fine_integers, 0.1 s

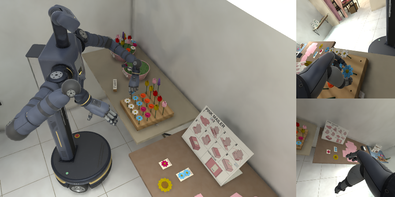R 329 -460 496, 0 0 -100, 100 0 0, 96, tips 15 -12 123, 21 106 124, 4 106 125, -13 107 122, -28 104 102. L 436 175 84, 0 0 -100, 17 98 0, 26, tips 15 -17 124, 15 -74 125, 6 -43 69, -10 -40 61, -21 -39 55. Base. Camera 486 -1147 1321, 4 71 -70, 100 0 7
32926,-46023,49626,-22213,-22213,10,9600,1497,-1205,12306,2111,10566,12423,396,10634,12532,-1253,10669,12162,-2814,10436,10222,43629,17542,8404,2754,31269,18,2613,1504,-1745,12419,1470,-7377,12520,636,-4339,6930,-969,-3981,6135,-2056,-3938,5549,0,0,0

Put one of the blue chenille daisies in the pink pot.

32889,-46004,49650,-22215,-22220,13,9600,1492,-1200,12307,2113,10562,12425,393,10631,12533,-1256,10666,12164,-2816,10434,10224,43616,17648,10851,2750,31284,22,1121,1583,-2901,12241,1595,-6172,12321,636,-4339,6634,-969,-3980,5841,-2029,-3942,5437,2,0,-2
